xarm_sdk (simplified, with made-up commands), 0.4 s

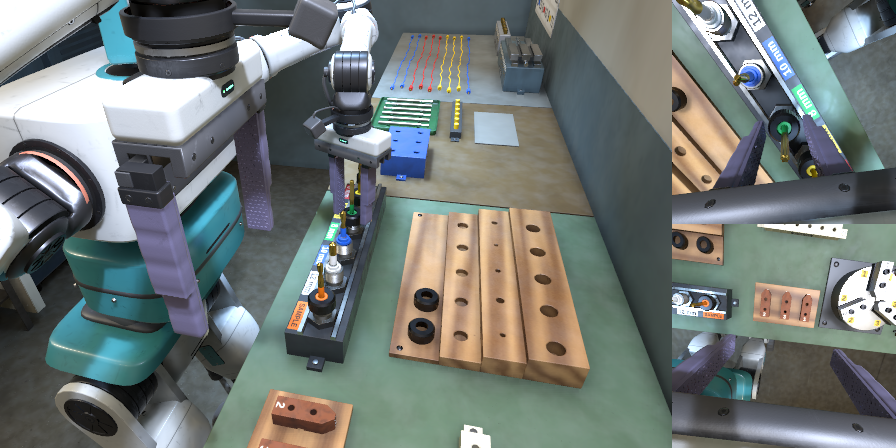R 307 -256 328, 0 0 -100, 0 -100 0, 128. L 315 181 101, 0 0 -100, -92 38 0, 50. Base. Camera 479 -535 581, -22 79 -57, 97 25 -2
right.set_servo_cartesian([306.6, -256.0, 327.6, -179.9, 0.0, 0.0])
right.set_gripper_position(850)
left.set_servo_cartesian([315.0, 181.1, 101.2, -180.0, 0.2, -112.5])
left.set_gripper_position(334)
base.move(0.0, 0.0, 0.0)

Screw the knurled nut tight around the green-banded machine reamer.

right.set_servo_cartesian([306.5, -256.1, 327.6, -179.9, 0.0, 0.0])
left.set_servo_cartesian([315.0, 181.1, 101.2, -180.0, 0.1, -105.8])
left.set_gripper_position(203)
